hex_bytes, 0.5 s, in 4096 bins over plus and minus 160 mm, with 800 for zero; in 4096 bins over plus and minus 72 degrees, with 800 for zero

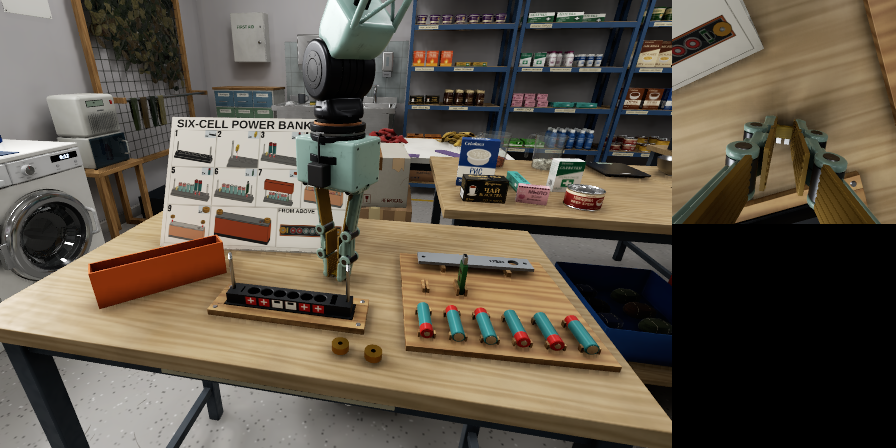R 4 335 579, 0 100 0, 81 0 -59, 17. Base. Camera 363, 0 40 92, 100 -1 0

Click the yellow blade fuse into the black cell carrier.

7FF8018327FE7FFA04FFF800800800
